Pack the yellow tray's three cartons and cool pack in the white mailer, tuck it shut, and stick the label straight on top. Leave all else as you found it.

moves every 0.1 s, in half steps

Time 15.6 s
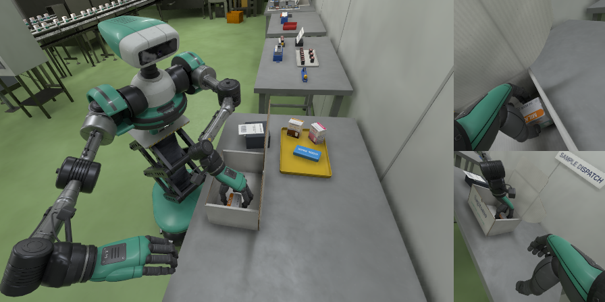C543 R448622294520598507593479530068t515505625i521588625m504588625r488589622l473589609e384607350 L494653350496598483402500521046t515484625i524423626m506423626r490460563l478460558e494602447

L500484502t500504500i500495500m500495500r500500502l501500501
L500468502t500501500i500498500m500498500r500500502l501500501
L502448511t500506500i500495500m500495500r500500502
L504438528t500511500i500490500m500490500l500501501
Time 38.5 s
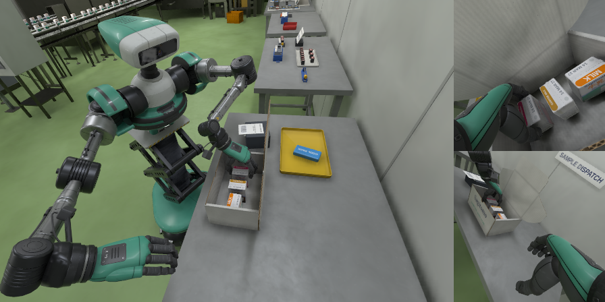C543 R448622294520598506593479530068t515505625i521588625m504588625r488589622l473589609e384607350 L500653384500600500402500520061t515490625i524414626m506414625r490457556l478458551e510588466

Lt500502500i500497500m500498500
Lm500498500
Li500501500
Lt500503500r500502503l500502504
Li500501500r500501503l500501503
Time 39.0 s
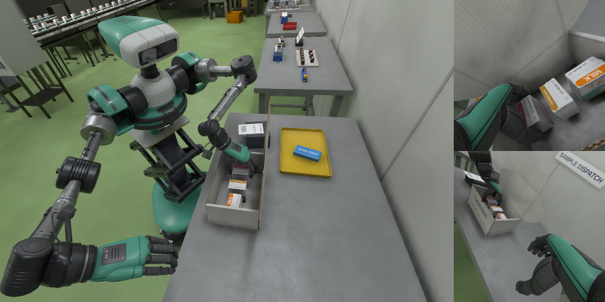C543 R448622294520598507593479530068t515505625i521588625m504588625r488589622l473589609e384607350 L500653384500600500402500520065t515493625i524413626m506412625r490458558l478459553e510588466

Lr500502506l501502505
Lr500501504l501501503
hold
L500496500t500504500i500496500m500496500r500500502l500500502
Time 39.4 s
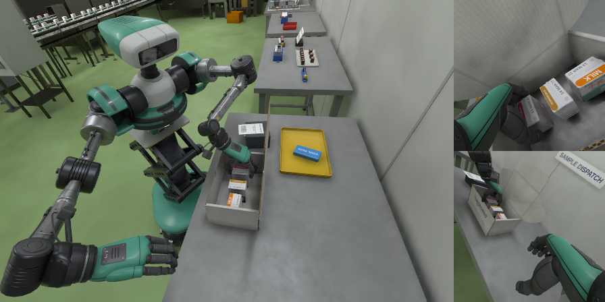C543 R448622294520598507593479530068t515505625i521588625m504588625r488589622l473589609e384607350 L500653384500600500402500520067t515494625i524413626m506412625r490459562l478460556e510588466

L500482500t500505500i500494500m500495500r500500502
L500464502t500502500i500497500m500498500r500500502l500500502
L500442510502506498500r500500502
L500426520504512499500l501500501
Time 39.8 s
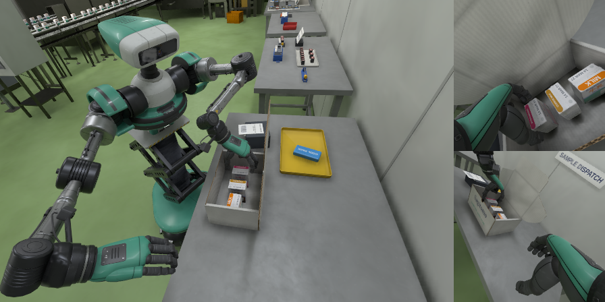C543 R448622294520598507593479530068t515505625i521588625m504588625r488589622l473589609e384607350 L501645386500600501403500523074t515497625i524409626m506409625r490459565l478461558e511585468

L502426539507520497500l501500501e513460544
L503434554511528494500e518458559
L502440564514534493500e518464567
L503446568513536495500e519476572
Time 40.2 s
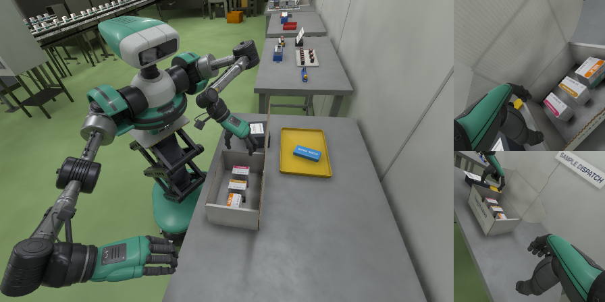C543 R448622294520598507593479530068t515505625i521588625m504588625r488589622l473589609e384608350 L501631397505600508410501543073t515497625i524409626m506409625r490459566l479461559e514577479

L507450571513536495500e519482580
L514460577511536494500e518490588
L524474585509536496500e521504611
L537488592504538499500e516518633
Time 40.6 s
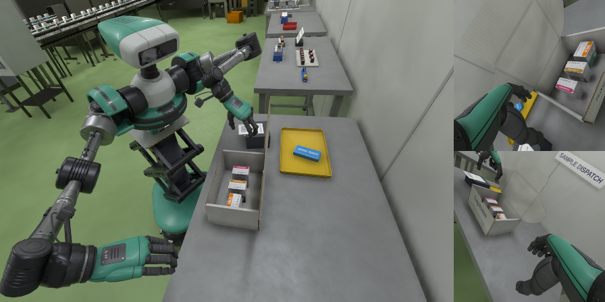C543 R448622294520598507593479530068t515505625i521588625m504588625r488589622l473589609e384607350 L505624414512599513424501565073t515497625i524409626m506409625r490459566l479461559e518575499

L546500600502540500500
L549502603502540500500
L551504603502538500500
L552506599500538500500
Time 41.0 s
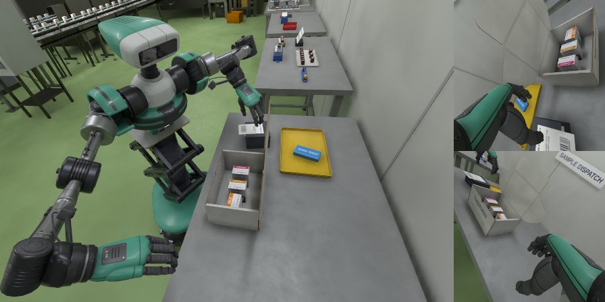C543 R448622294520598507593479530068t515505625i521588625m504588625r488589622l473589609e384607350 L516624435515599509446500584073t515497625i524409626m506409625r490459566l479461559e517586530

L556506588500540500500
L562508571502540500500
L572512534502538500500
L582518500500538498500
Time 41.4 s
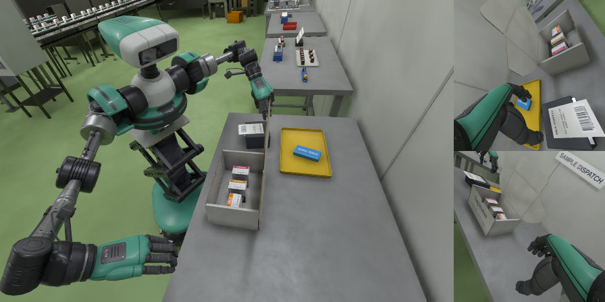C543 R448622294520598506593479530068t515505625i521588625m504588625r488589622l473589609e384607350 L529626446516599504472500596073t515497625i524409626m506409625r490459566l479461559e508596550

L590522473500540498500
L591524460500540498500
L586528455500540500500e535486444
L580534454500540500500e534486438
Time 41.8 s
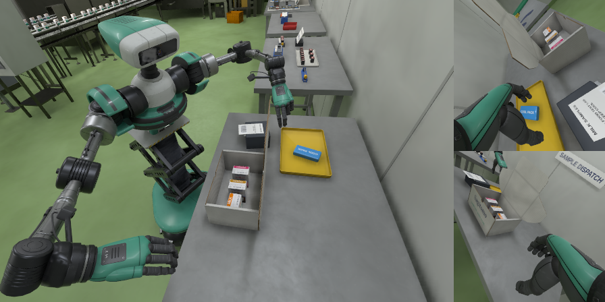C543 R448622294520598506593479530068t515505625i521588625m504588625r488589622l473589609e384607350 L548632438516599500501500600073t515497625i524409626m506409625r490459566l479461559e513595542

L576538453500540498500
L572544452500540498500
L570544450498540498500
L570544452498540498500
